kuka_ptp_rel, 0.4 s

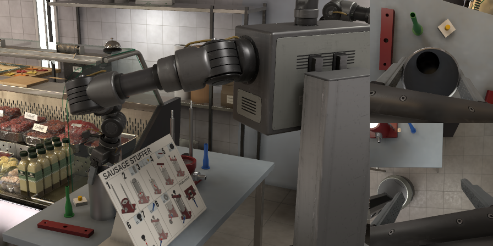R joints 108 63 -100 96 -73 14 -103, 554 -414 413, 24 29 -93, 76 -64 0, 110. L joints 63 57 -86 94 -64 -34 -22, 519 465 148, 27 20 -94, 60 -80 0, 89. Torso joints 933. Base. Camera -1085 925 842, 86 -42 -29, -44 -90 0

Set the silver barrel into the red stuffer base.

R: PTP_REL {A1 0.11, A2 0.19, A3 0.05, A4 0.14, A5 -0.08, A6 0.05, A7 -0.03}
L: PTP_REL {A1 1.86, A2 0.87, A3 0.84, A4 2.48, A5 -3.59, A6 0.41, A7 2.44}
L: GRIP(78.7)
